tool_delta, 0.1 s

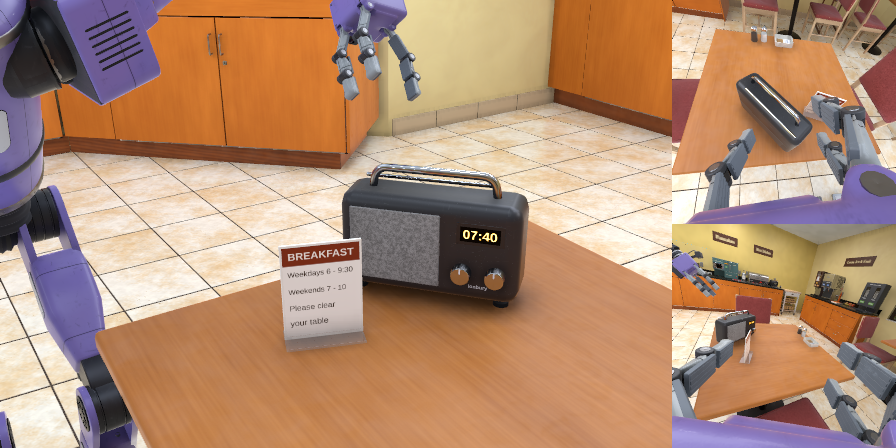R -396 234 680, 99 15 8, 8 2 -100, 128. L 68 271 1110, 17 69 -70, -80 -32 -51, 86. Camera 553, -1 41 91, 100 3 0

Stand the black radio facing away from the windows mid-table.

R500500500 L511505514511488495484
